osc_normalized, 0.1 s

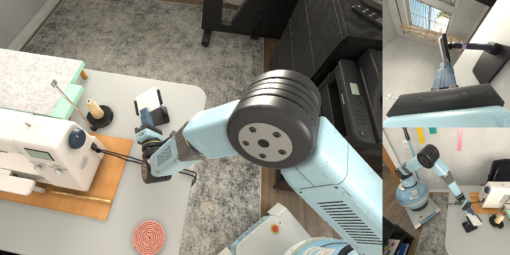R 948 222 113, 94 -33 1, -15 -44 -88, 2. Camera 534 314 753, 37 -27 -89, -57 -82 2

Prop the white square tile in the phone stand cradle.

[-0.003, 0.007, -0.009, 0.000, 0.000, 0.000, 0.99]
